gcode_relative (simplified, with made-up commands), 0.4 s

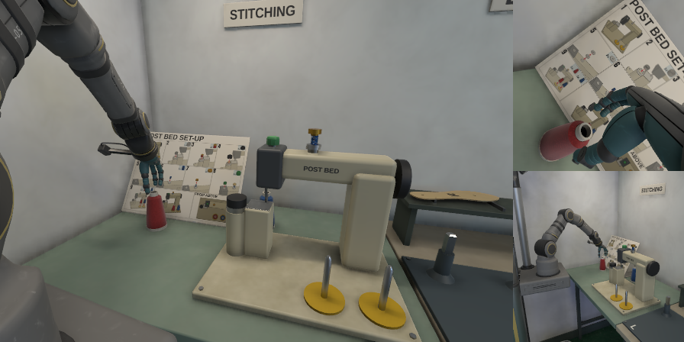R 546 280 133, 0 0 -100, 94 35 0, 60, tips 12 3 104, 20 76 105, 5 76 105. Base. Camera 33 -222 367, 91 32 -27, 34 -94 2

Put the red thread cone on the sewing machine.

G91 G1 X0.0 Y-1.2 Z-33.2
